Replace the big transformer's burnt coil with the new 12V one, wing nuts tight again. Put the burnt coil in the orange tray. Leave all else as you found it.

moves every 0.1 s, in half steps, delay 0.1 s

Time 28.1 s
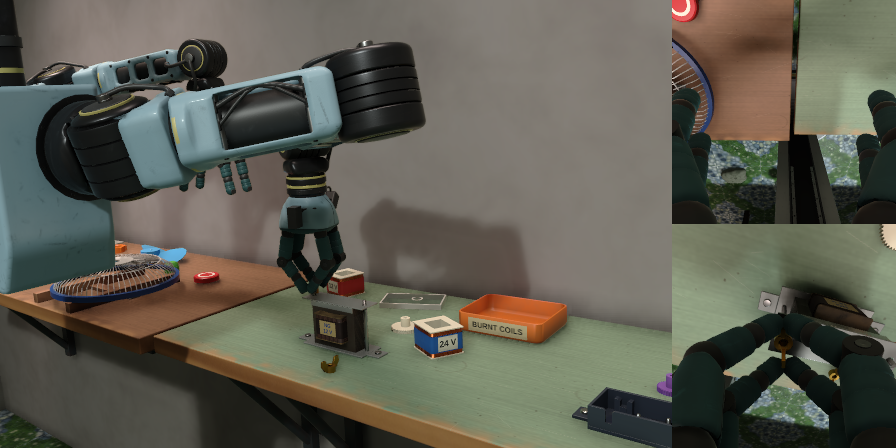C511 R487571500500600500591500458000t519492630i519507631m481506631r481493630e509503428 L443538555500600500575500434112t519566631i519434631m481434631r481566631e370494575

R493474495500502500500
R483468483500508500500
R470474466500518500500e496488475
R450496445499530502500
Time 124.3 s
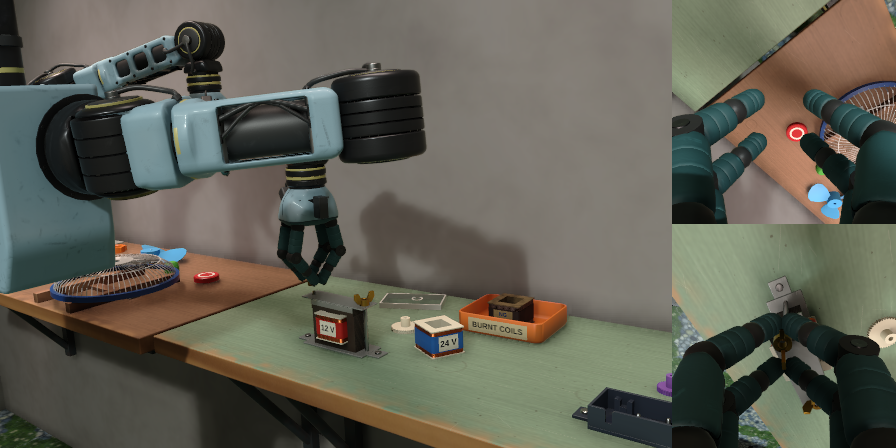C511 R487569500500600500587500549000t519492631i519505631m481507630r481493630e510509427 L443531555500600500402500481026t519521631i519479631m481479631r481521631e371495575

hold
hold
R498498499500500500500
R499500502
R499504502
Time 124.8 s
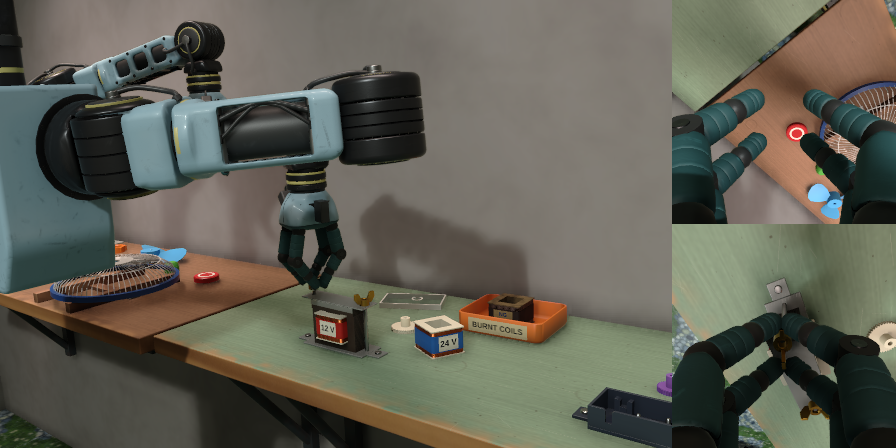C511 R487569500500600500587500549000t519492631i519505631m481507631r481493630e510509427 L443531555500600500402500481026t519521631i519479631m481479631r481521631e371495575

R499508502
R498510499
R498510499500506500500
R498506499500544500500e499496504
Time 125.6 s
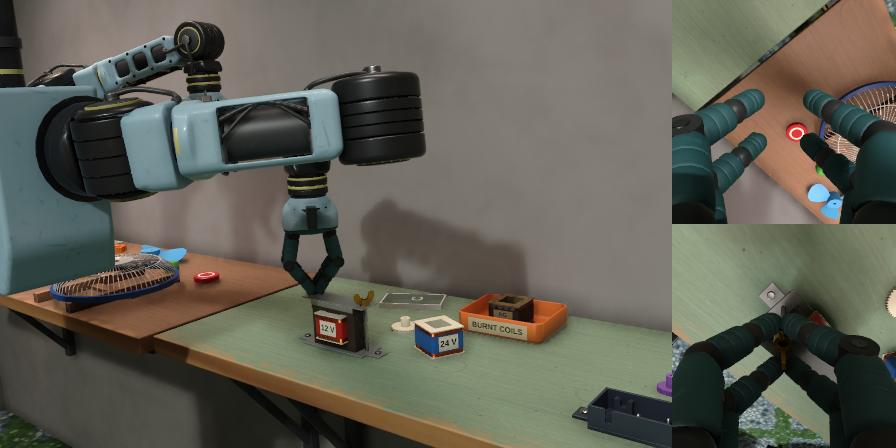C511 R487571500500600500600500492000t519491631i519505631m481507631r481493630e510509427 L442531555500600500402500481026t519521631i519479631m481479631r481521631e371495575

R498494499500548500500t499511495i500484492m500486493r500514493
R498492499
Rt500511495
hold
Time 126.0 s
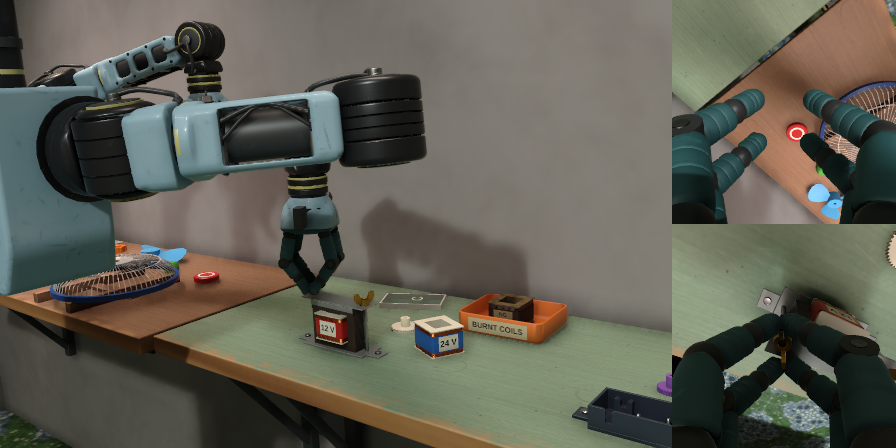C511 R487571500500600500596500472000t519491631i519505631m481507631r481493630e510510427 L443531555500600500402500481026t519521631i519479631m481479631r481521631e371495575

R498494499
hold
Rt500508497i500488494m500489495r500511495
R498496499t500503499i500496498m500496498r500504498
R497498498t500499500i500501500m500501500r500499500
R495498497494500501500t500497500i500503500m500503500r500497500
R496496492488500504500t500495500i500505500m500505500r500495500
R495494487475500507500t500483500i500521499m500518500r500483500e501490533
R494492481463500511500i500522499m500518500r500483500e501486547
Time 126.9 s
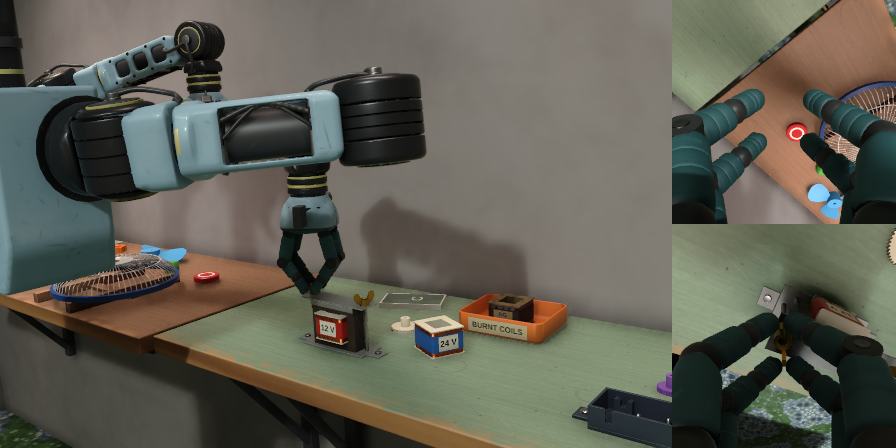C511 R487571499499600496596500472006t519487631i519509631m481511631r481489631e510509429 L443531555500600500402500481026t519521631i519479631m481479631r481521631e371495575

R488492479455500512500i500517499
R484492481451500514500i500507500m500507500
R479492488451500514500r500497500
R476492493454500514500
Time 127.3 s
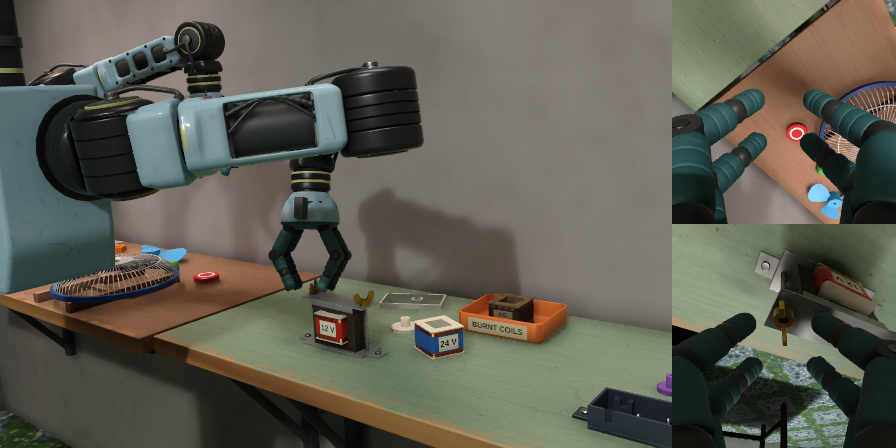C511 R485570496491595471596500472038t519473631i519527631m481527631r481474631e509508440 L443531555500600500402500481026t519521631i519479631m481479631r481521631e371495575

R459494493469500510500
R441498493
R441500507
R454500527 L497498498
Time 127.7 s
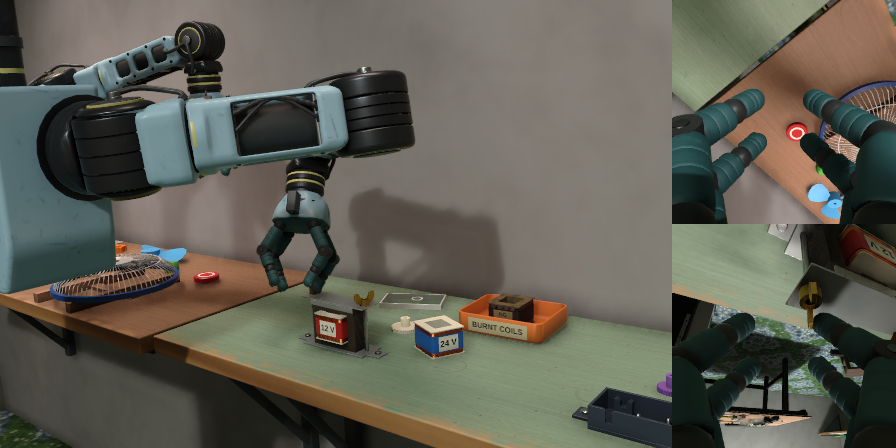C511 R478569494486588454596500472040t519473631i519529632m481527631r481473631e508509448 L443531555500600500402500481026t519521631i519479631m481479631r481521631e371495575

R487498547500500500500i500498499
R514500554i500497499
R540500543
R554500524
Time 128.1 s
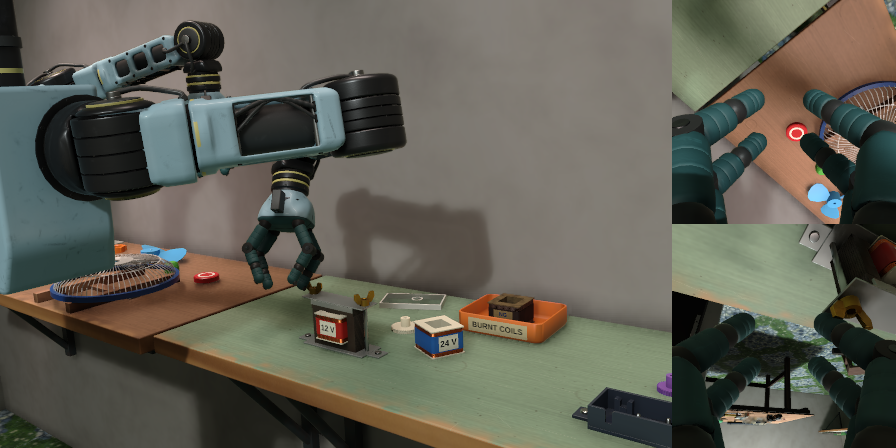C511 R476569502486588454596500472038t519473631i519527631m481527631r481473631e506509455 L442531555500600500402500481026t519521631i519479631m481479631r481521631e371495575

R552500493
R536500467
R507500449e512492455
R480500445i500503501
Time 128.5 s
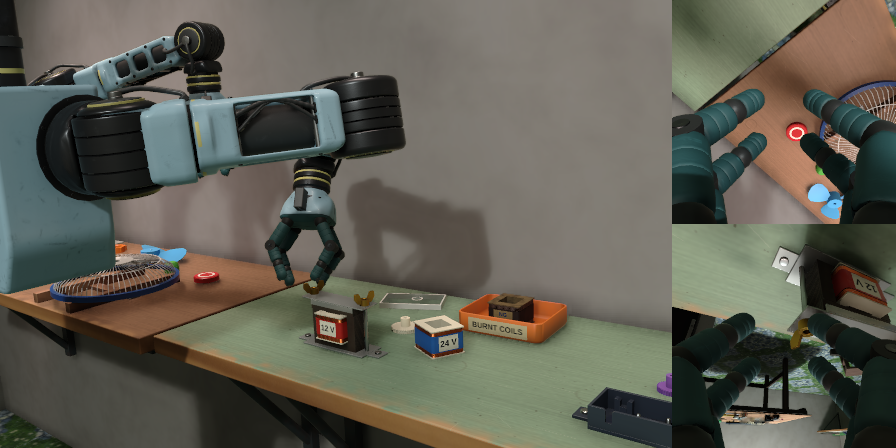C511 R484569501486588454596500472035t519473631i519524630m481527631r481473631e508509450 L442531555500600500402500481026t519521631i519479631m481479631r481521631e371495575

R458498456i500504501
R444498475
R448498505i500501500
R459500530
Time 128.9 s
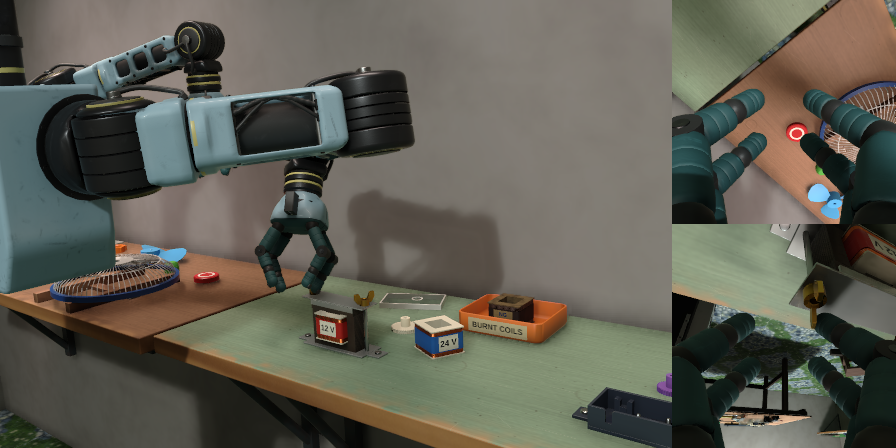C511 R477569494487588455596500472041t519473631i519529631m481527631r481473631e508508448 L443531555500600500402500481026t519521631i519479631m481479631r481521631e371495575

R488500548
R514500554i500497500
R540500540
R554500521i500497500
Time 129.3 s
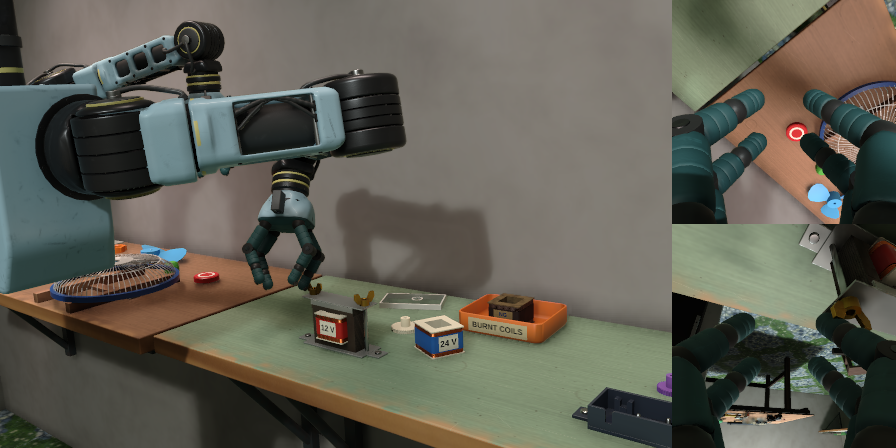C511 R476569502486588454596500472039t519473631i519528631m481527631r481473631e506509455 L442531555500600500402500481026t519521631i519479631m481479631r481521631e371495575

R552500493
R536500467
R507500449i500503500
R480500445
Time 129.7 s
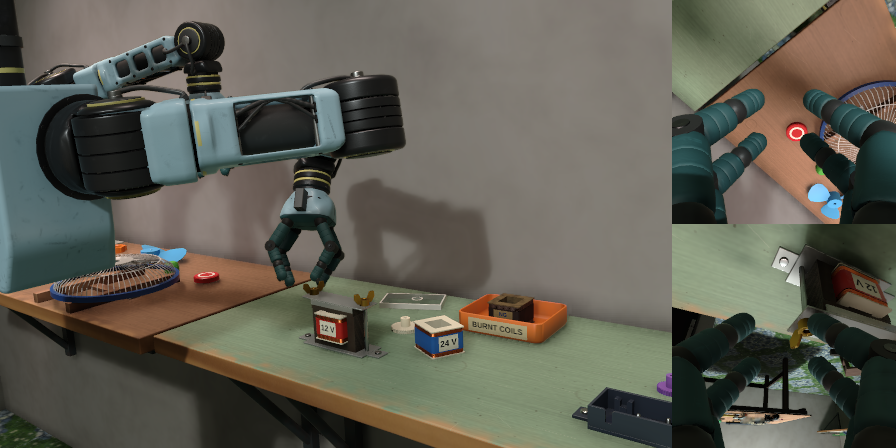C511 R484569501486588454596500472035t519473631i519524631m481527631r481473631e508509450 L442531555500600500402500481026t519521631i519479631m481479631r481521631e371495575

R457500457i500504500e506494475
R443498477i500503500
R447498506
R461498531i500499500
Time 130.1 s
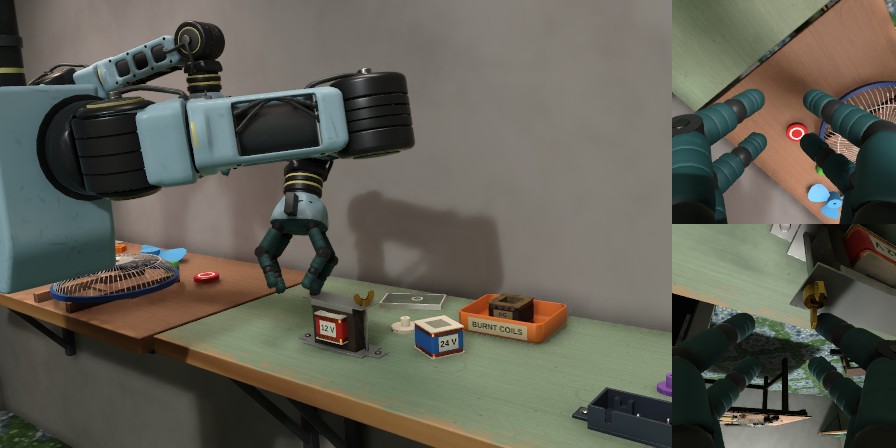C511 R477569494487588455596500472041t519473631i519530631m481527631r481473631e508508448 L443531555500600500402500481026t519521631i519479631m481479631r481521631e371495575

R490500549
R516500553i500497500
R540500540i500496500
R554500521
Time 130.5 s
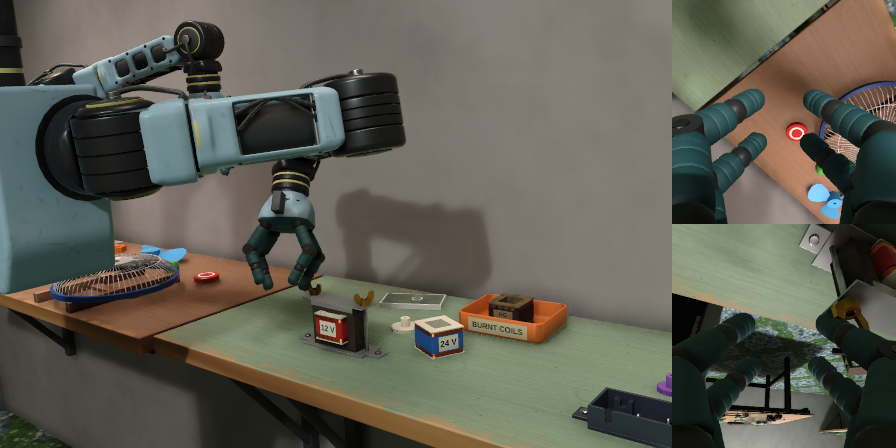C511 R476569502486588454596500472039t519473631i519528631m481527631r481473631e506509456 L442531555500600500402500481026t519521631i519479631m481479631r481521631e371495575

R551500490
R535500464
R505500447
R479500443i500503501
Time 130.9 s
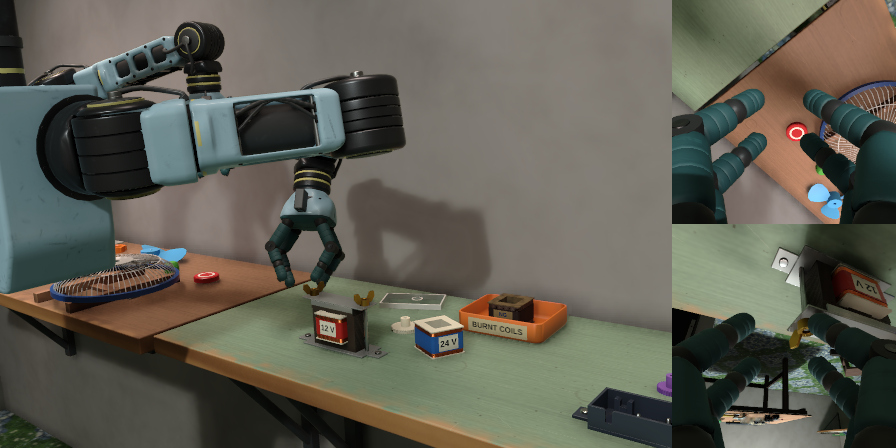C511 R484569501486588454596500472035t519473631i519524631m481527631r481473631e508509450 L442531555500600500402500481026t519521631i519479631m481479631r481521631e371495575

R457500457i500504501
R443500477e500498500
R447498506e493494527
R460498533
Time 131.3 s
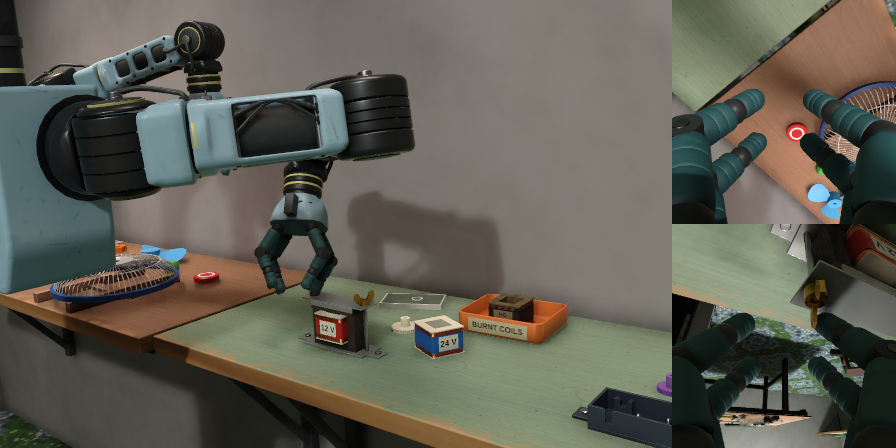C511 R477570494487588454596500472041t519473631i519530632m481527631r481473631e508509448 L443531555500600500402500481026t519521631i519479631m481479631r481521631e371495575

R491498550
R518500554i500497499
R543500540i500496499
R553502518
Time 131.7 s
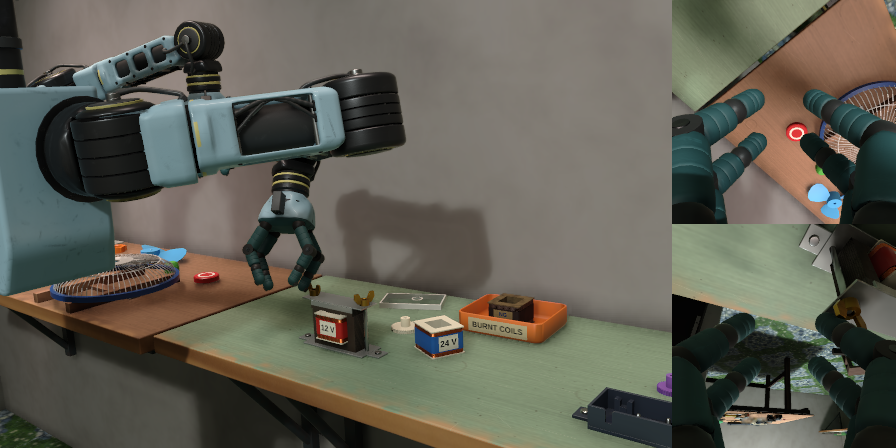C511 R476569502486588454596500472039t519473631i519527631m481527631r481473631e506509456 L442531555500600500402500481026t519521631i519479631m481479631r481521631e371495575

R547500489
R530498468
R515490472
R505484489i500504501
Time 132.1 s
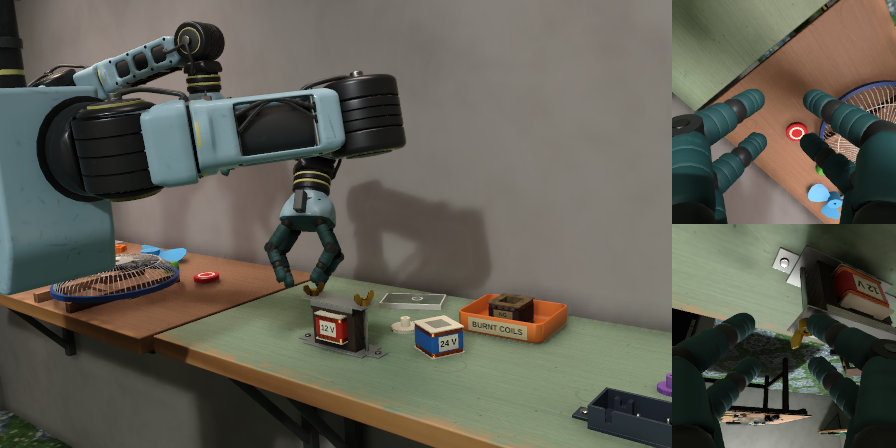C511 R483569501486588454596500472034t519473631i519523630m481527631r481473631e507509451 L442531555500600500402500481026t519521631i519479631m481479631r481521631e371495575

R502480501i500505501
R500480503500496500500i500505501
R499486502501484498500i500502500e496480509
R498492499503466500500e494470513
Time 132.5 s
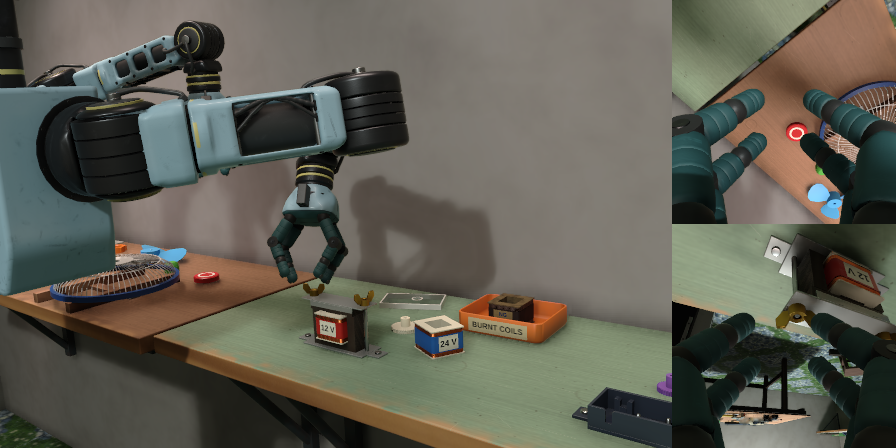C511 R484566501487588454596500473039t519473631i519527631m481527631r481473631e507507452 L442531555500600500402500481026t519521631i519479631m481479631r481521631e371495575

R497498498506442499500e492472519
R495498497507420500500i500499500
R495498497510404500500
R497498498510396503500
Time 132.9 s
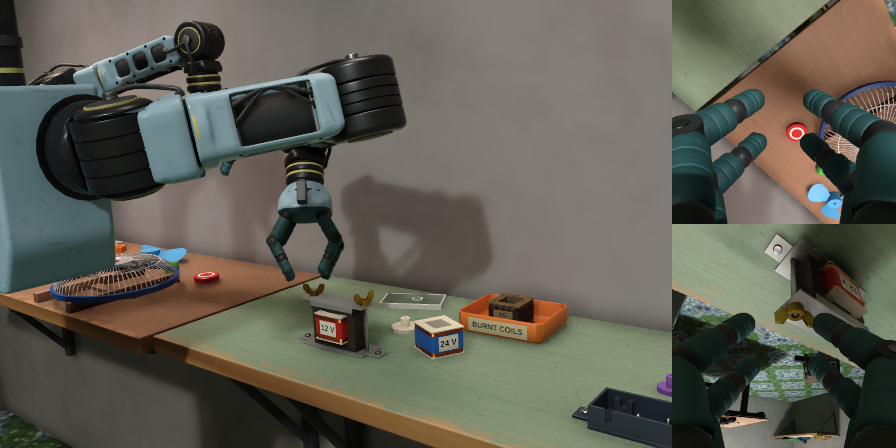C511 R484566501504589455600500509039t519473631i519527631m481527631r481473631e506503453 L442531555500600500402500481026t519521631i519479631m481479631r481521631e371495575

R497500498509394504500e503488485
R498500496508394506500
R498498496508394506500
R499498494509394509500
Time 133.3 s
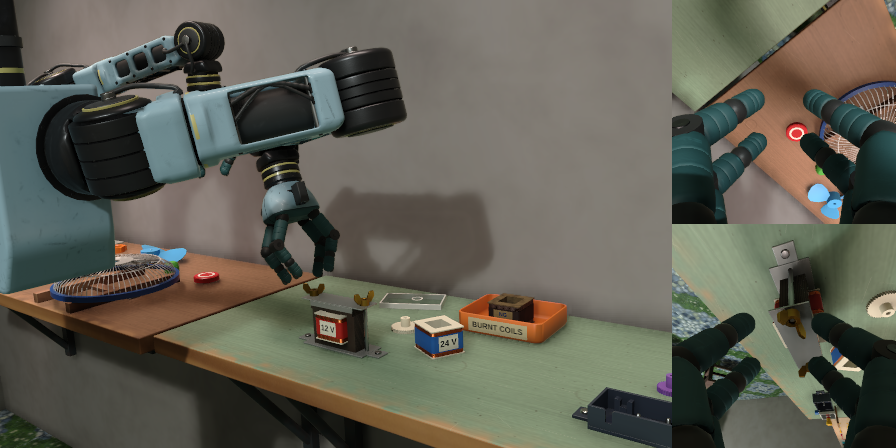C511 R485566501526592471575500567038t519473631i519527631m481527631r481473631e507502450 L442531555500600500402500481026t519521631i519479631m481479631r481521631e371495575

R499498494506394509500e510498448
R501498496505396511500
R501498496502396511500
R501498496500394510500
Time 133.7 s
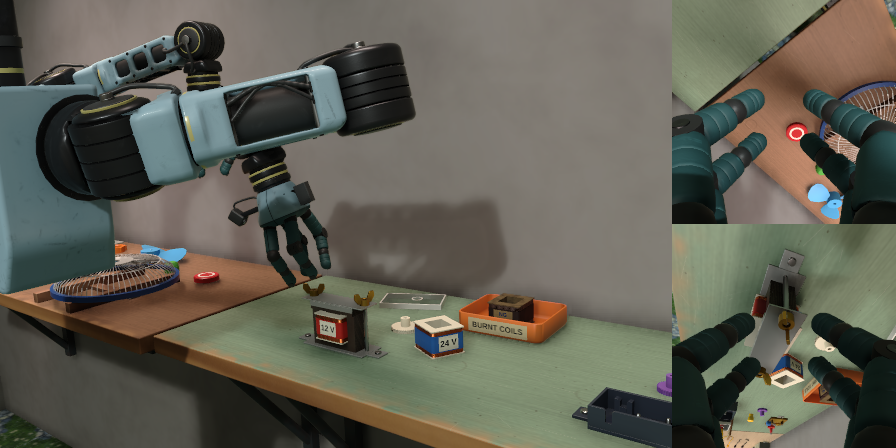C511 R485566501532595493521500598038t519473631i519527631m481527631r481473631e509502439 L442531555500600500402500481026t519521631i519479631m481479631r481521631e371495575

R502500494499394509500
R502500497497394510500
R502500497496394509500
R502498497494394508500
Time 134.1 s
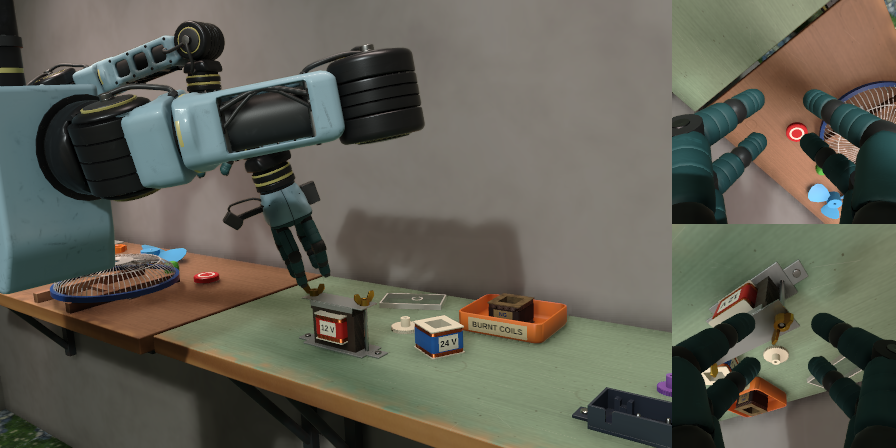C511 R485566500524596511458500591038t519473631i519527631m481527631r481473631e509505427 L442531555500600500402500481026t519521631i519479631m481479631r481521631e371495575

R502498497493394507500
R503498500493398507500
R503498500495428504500
hold
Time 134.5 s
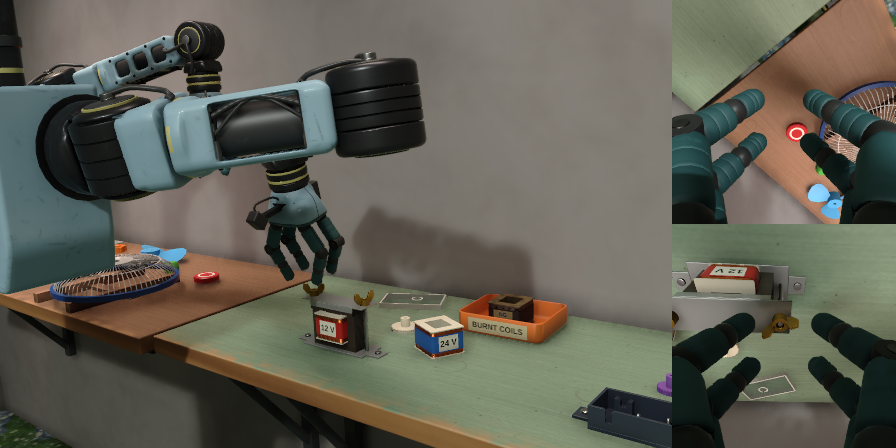C511 R486566500510598518413500550038t519473631i519527631m481527631r481473631e508507419 L442531555500600500402500481026t519521631i519479631m481479631r481521631e371495575

hold
hold
hold
R497500500494464501500e500492503
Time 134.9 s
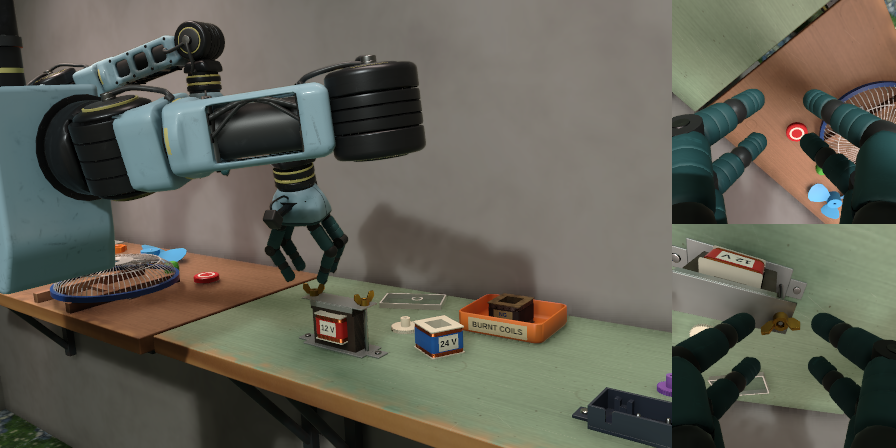C511 R486566500508598518409500541038t519473631i519527631m481527631r481473631e508507419 L442531555500600500402500481026t519521631i519479631m481479631r481521631e371495575

R498500499492428501500
R500500500489402502500
R500498500490396500500
R500498500491394499500
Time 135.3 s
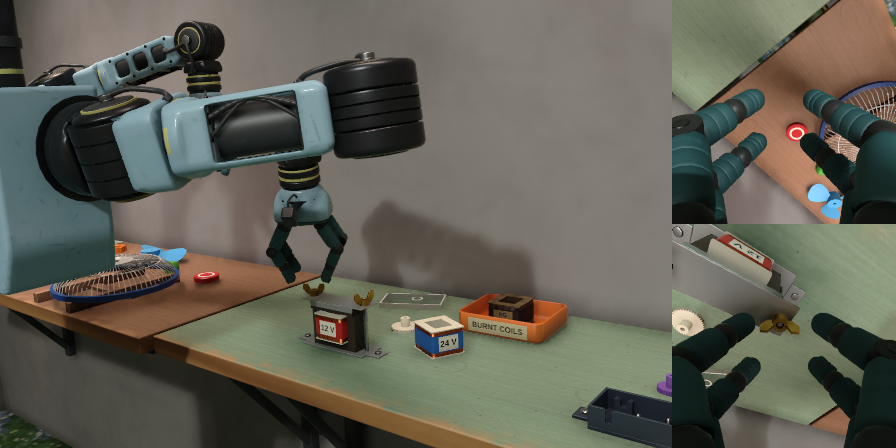C511 R486566500500599515400500502038t519473631i519527631m481527631r481473631e508506419 L442531555500600500402500481026t519521631i519479631m481479631r481521631e371495575

R500498500491392496500e504494522
R500498500491392496500
R500498500492394494500
R500500500493394493500
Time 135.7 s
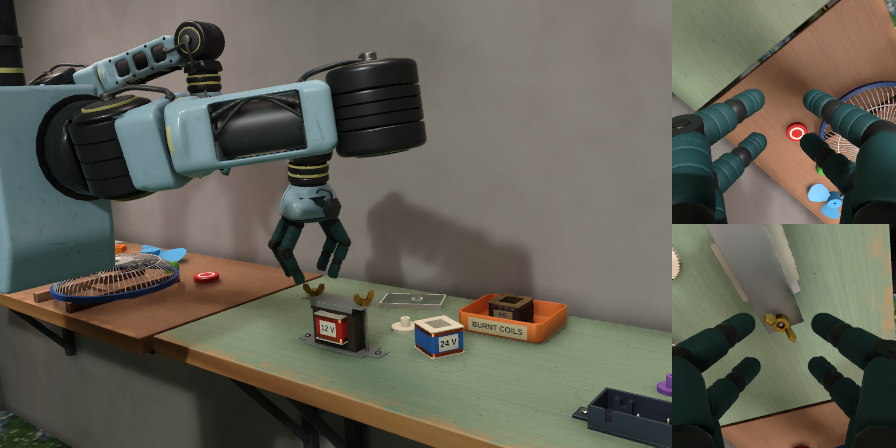C511 R486566500494600507419500442038t519473631i519527631m481527631r481473631e509506423 L443531555500600500402500481026t519521631i519479631m481479631r481521631e371495575

R500500500494394491500
R500498500495398489500e502492526
R498498499497408490500
R498498499499428492500
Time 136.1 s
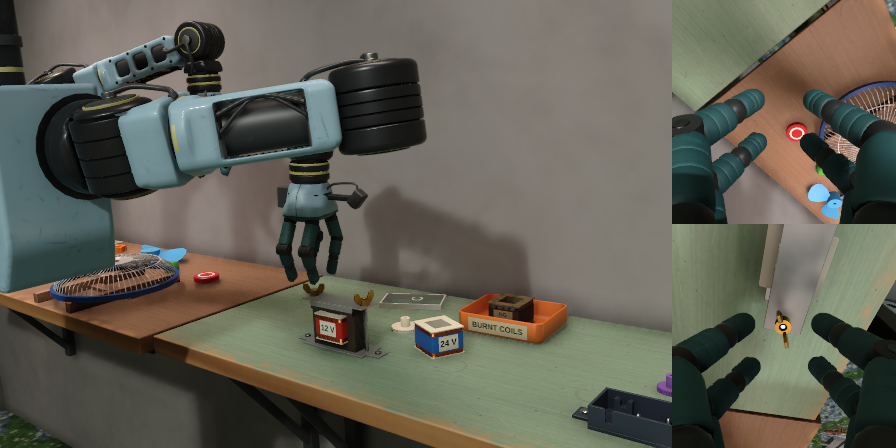C511 R486566500497600501468500405038t519473631i519527631m481527631r481473631e509505427 L443531555500600500402500481026t519521631i519479631m481479631r481521631e371495575

R498498499499448494500
R497500500500472497500
hold
hold
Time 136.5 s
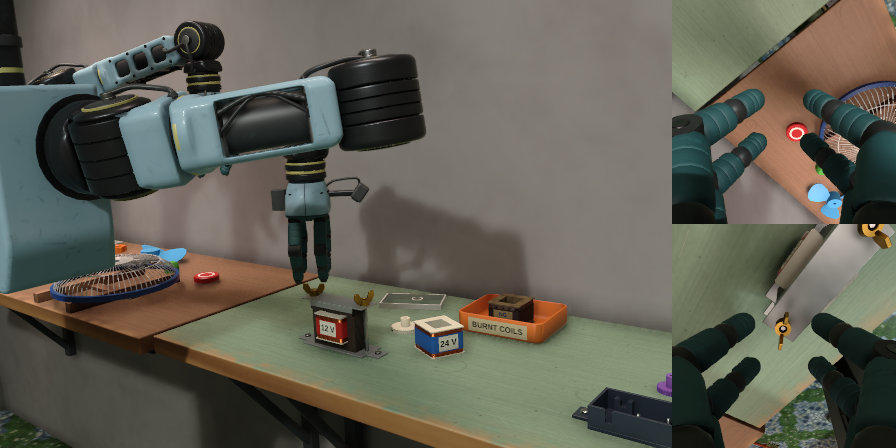C511 R486566500500600500497500400038t519473631i519527631m481527631r481473631e509505428 L442531555500600500402500481026t519521631i519479631m481479631r481521631e371495575

R498498499
hold
R498500499500504500500t500505500i500495500m500495500r500505500
R498512499500520500500
R498524499500538500500t500505500i500495500m500495500
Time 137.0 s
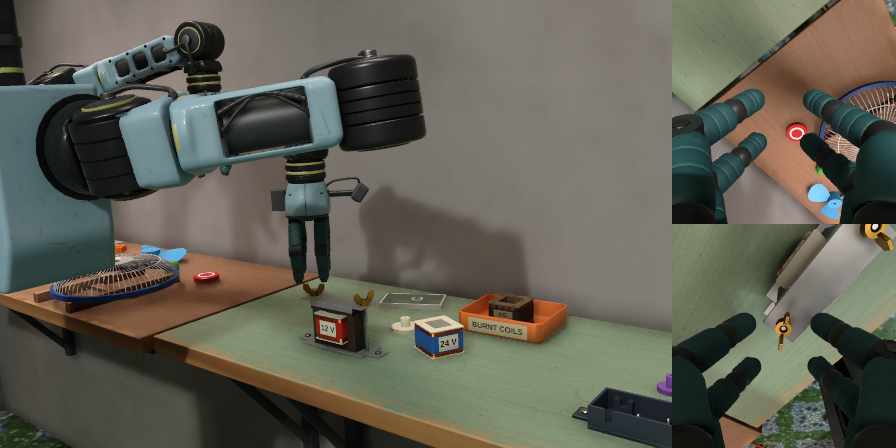C511 R486567500500600500494500400032t519476631i519524631m481524631r481476631e509505428 L442531555500600500402500481026t519521631i519479631m481479631r481521631e371495575

R498530499501540498500t500505500i500495500m500495500r500505500
R498528499501530498500t500505500i500495500m500495500r500505500
R498520499t500505500i500495500m500495500
Rt500505500i500495500m500495500r500505500
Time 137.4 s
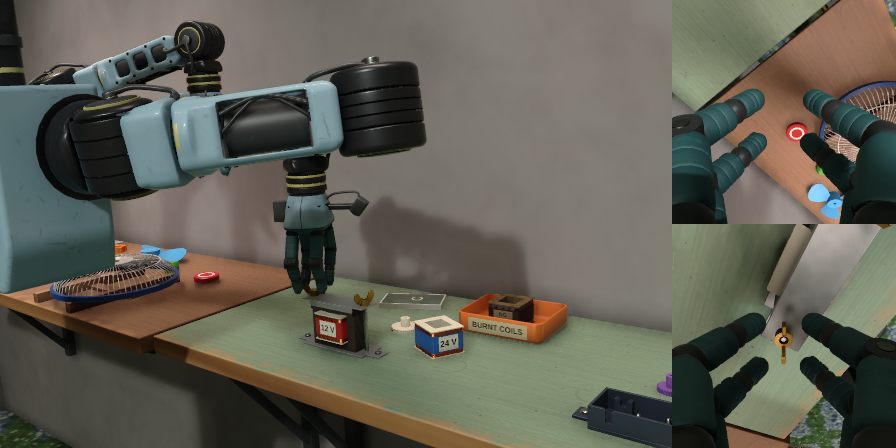C511 R487572500500600500475500403021t519481631i519519631m481519631r481481631e510507428 L442531555500600500402500481026t519521631i519479631m481479631r481521631e371495575

Rt500505500i500495500m500495500r500504500
Rt499505500i500495500m500495500r500504500
Rt499505500i500495500m500495500r500505500
Rt500505500i500495500m500495500
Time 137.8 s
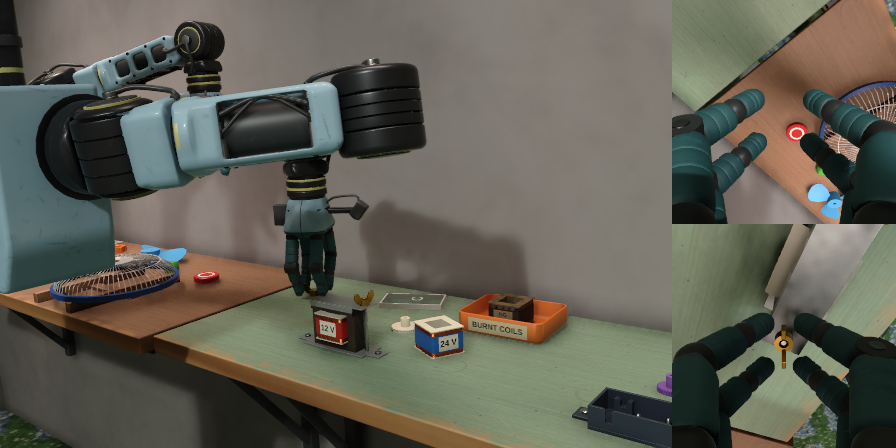C511 R487572500500600500475500403010t518487631i519513631m481513631r481486631e510507428 L442531555500600500402500481026t519521631i519479631m481479631r481521631e371495575

Rt500505500i500495500m500495500r500504500
Rt500505500i500495500m500495500r500505500
Rt500505500i500495500m500495500
Rt500501500i500495500m500495500r500505500
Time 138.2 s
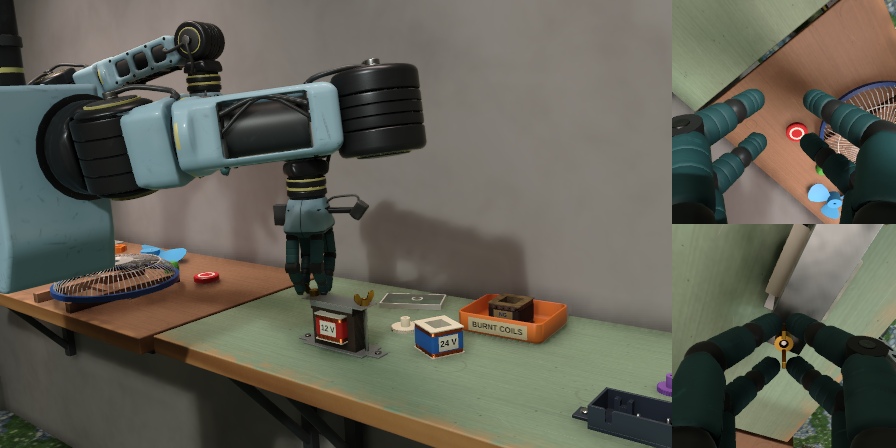C511 R487572500500600500475500403000t518492632i519508631m481509631r481491631e510507428 L442531555500600500402500481026t519521631i519479631m481479631r481521631e371495575

Ri500500499m500499500r500505500
Rt500506498i500493497m500493497r500506498
Rt500516492i500479488m500479488r500520489
Rt500524486i500468479m500468478r500530479
Rt500519489i500473483m500473483r500525484
Rm500473483
Ri500473483m500472482r500525484
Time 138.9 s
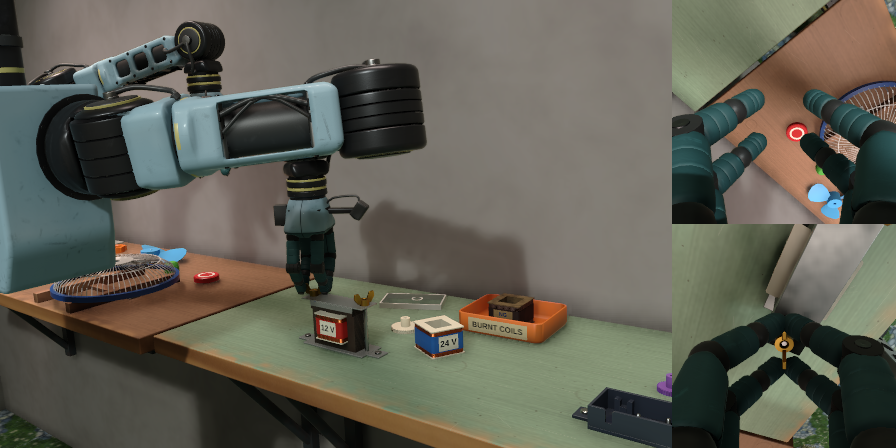C511 R487572500500600500475500403000t519495631i519506631m481506631r481494630e510507428 L443531555500600500402500481026t519521631i519479631m481479631r481521631e371495575

R497498498500506500500t499519489i500472482r500526483
R498498499500538500500i500471481m500471481r500527482
R498498499500574500500t499520489m500470480e499494504
R498498499500598500500t499522486i500468477m500467476r500530478
R497498498500604500500r500531477
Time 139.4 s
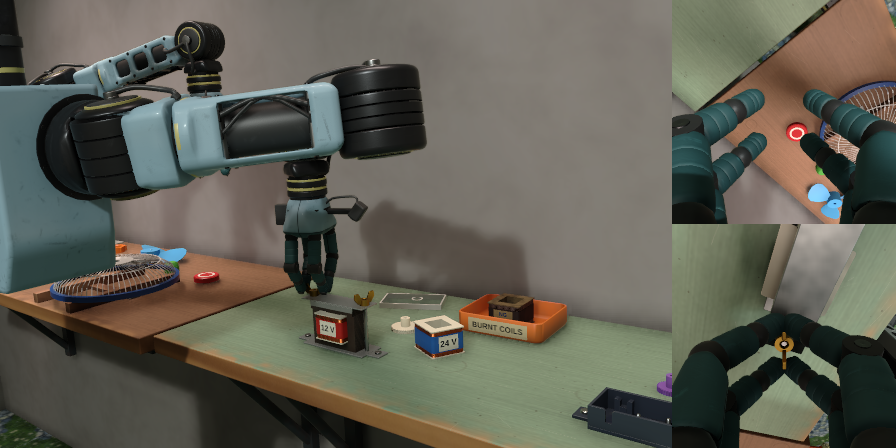C511 R487572500500600500451500413000t519495631i519506631m481506631r481494630e510507428 L443531555500600500402500481026t519521631i519479631m481479631r481521631e371495575

R498498499500600500500t499523486i500467476m500466475
R497498500500596500500r500532477
R497498500500590500500m500466474r500532476e500498503
R497498500500586500500t499524485i500466475m500464473r500533475
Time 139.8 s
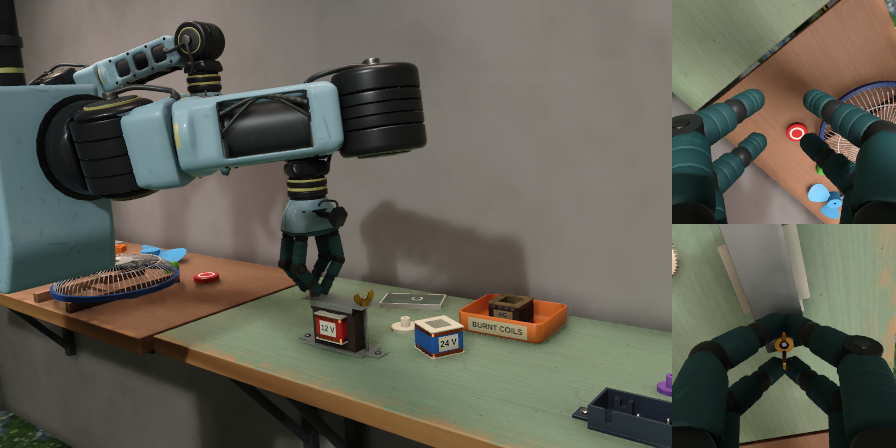C511 R487572500500600500410500455000t519495630i519506630m481506631r481494630e510507428 L443531555500600500402500481026t519521631i519479631m481479631r481521631e371495575

R497498500500580500500
R497498500500576500500
R497498500500570500500
R499498502500564500500e499496504
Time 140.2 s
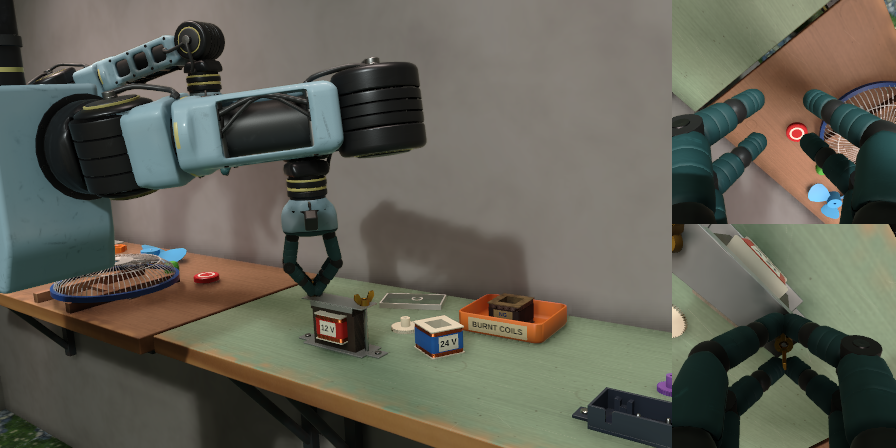C511 R486572500500600500400500501000t520497630i519504630m481507631r481494630e510507428 L442531555500600500402500481026t519521631i519479631m481479631r481521631e371495575

R502498501500548500500
R502498501500534500500
R502498501500522500500
R503498500500518500500m500463472r500531476
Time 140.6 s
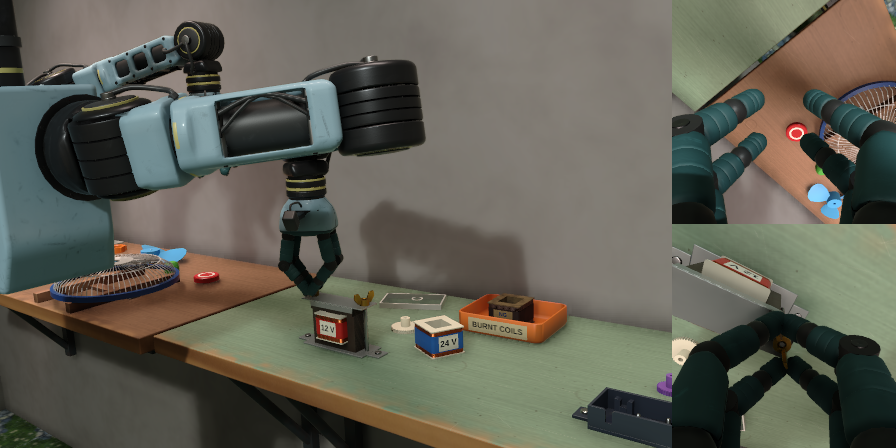C511 R486572500499600500404500528000t521495630i519503630m481508632r481496630e510507428 L442531555500600500402500481026t519521631i519479631m481479631r481521631e371495575

R503498500501518498500
R501498498501518498500
hold
R498500499500498500500t498525484
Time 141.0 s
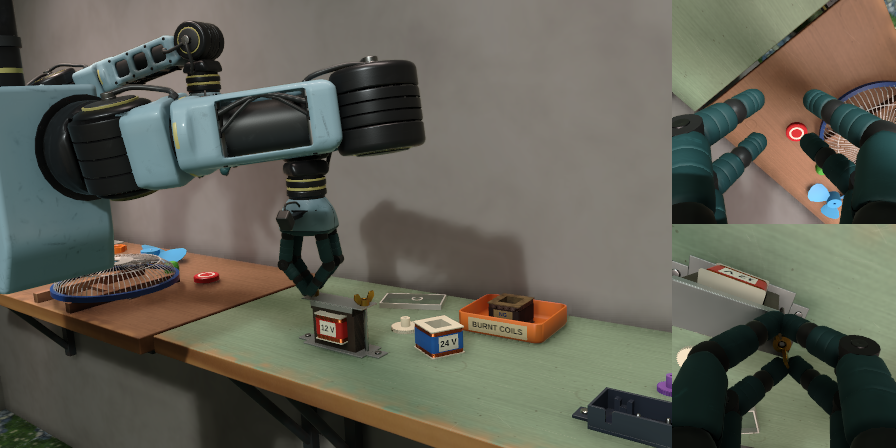C511 R486572500499600500407500538000t521494630i519503630m481509632r481497630e510507428 L442531555500600500402500481026t519521631i519479631m481479631r481521631e371495575

hold
hold
hold
hold
